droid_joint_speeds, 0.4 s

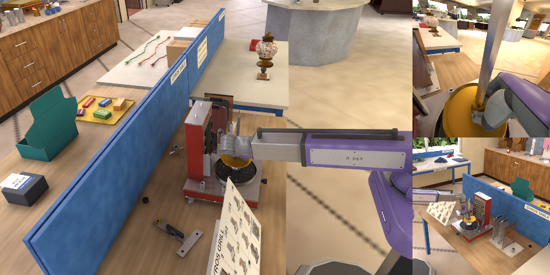R joints 10 76 154 -44 -87 150, 636 -259 182, 30 -38 -87, -80 -60 -2, 22, tips 15 26 122, 23 63 123, 6 63 122, -8 28 65, -17 31 57. Torso joints 707. Base. Camera 537 760 1021, 19 -79 -59, -97 -23 -1

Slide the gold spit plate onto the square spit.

[0.00, -0.06, 0.010, 0.00, 0.04, 0.04, 0.92, 0.000, 0.000, 0.000, 0.000, 0.000, 0.000, 0.000, 0.000, 0.000, 0.000, 0.000, 0.000, 0.000, 0.000, 0.000, 0.000, 0.000, 0.000, 0.000]
